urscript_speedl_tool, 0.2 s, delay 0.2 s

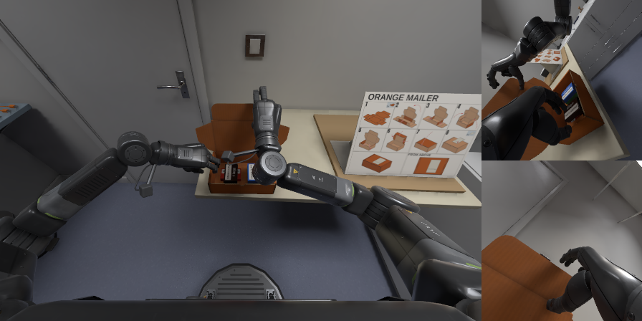R 54 307 471, 0 37 93, 0 -93 37, 78, tips 15 0 124, 23 93 125, 6 93 126, -10 41 66, -21 39 60. L -111 454 339, 21 92 33, -97 23 -4, 30, tips 15 -25 124, 24 -69 125, 6 -69 126, -10 -40 66, -21 -39 60. Base. Camera 1446, 0 77 64, 100 0 0

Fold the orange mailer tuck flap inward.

speedl(in_tool([0.000, 0.000, 0.000, 0.00, 0.00, 0.00]), a=5) # right
rq_move(49) # right
set_thumb([0.000, 0.000, 0.000]) # right
set_index([0.000, 0.000, 0.000]) # right
set_middle([0.000, 0.000, 0.000]) # right
set_ring([0.000, 0.000, 0.000]) # right
set_little([0.000, 0.000, 0.000]) # right
speedl(in_tool([0.006, 0.006, 0.096, -0.08, -0.04, 0.11]), a=5) # left
rq_move(177) # left
set_thumb([0.000, 0.000, 0.000]) # left
set_index([0.000, 0.000, 0.000]) # left
set_middle([0.000, 0.000, 0.000]) # left
set_ring([0.000, 0.000, 0.000]) # left
set_little([0.000, 0.000, 0.000]) # left
set_base([0.000, 0.000, 0.00])
